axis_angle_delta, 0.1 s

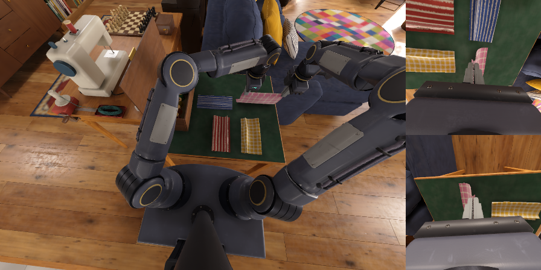R 534 -338 152, 15 0 -99, -99 -3 -15, 2. L 527 -158 152, 15 0 -99, 99 3 15, 2. Base. Head 6 64. Camera 35 5 654, 43 4 -90, 10 -99 0

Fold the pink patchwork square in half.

right position: -0.3 0.2 3.4; rotation: 0.01 -0.99 0.13 2.5; gripper: 0.3
left position: -0.3 0.1 3.4; rotation: 0.13 -0.99 0.01 2.5; gripper: 0.3
base: 0.0 0.0 0.0
